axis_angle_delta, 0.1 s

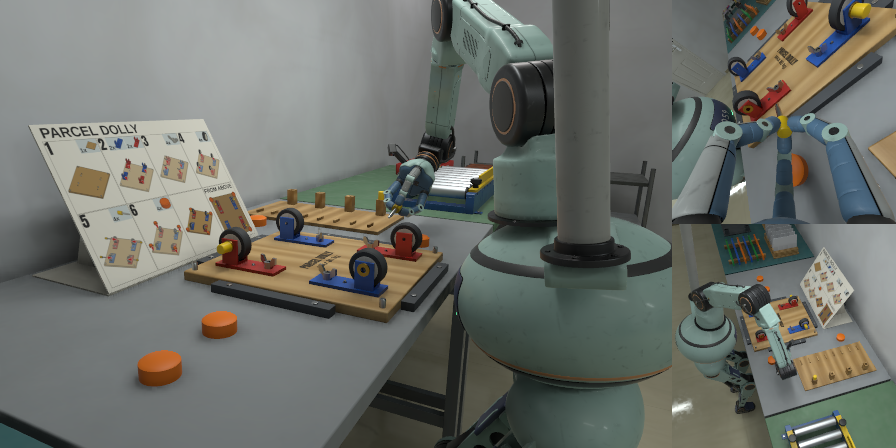R 261 -247 889, 10 88 -47, 33 -48 -82, 10, tips 0 -13 144, 11 7 145, -12 8 146. Base. Camera -72 805 1114, 41 -88 -24, -91 -42 2

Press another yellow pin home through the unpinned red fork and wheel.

position: -4.4 3.1 -1.3; rotation: 0.61 0.79 -0.10 14.6; gripper: 4.0; thumb: 0.0 3.2 -2.5; index: -4.0 -2.2 -4.2; middle: 4.0 -2.4 -4.4
base: 0.0 0.0 0.0
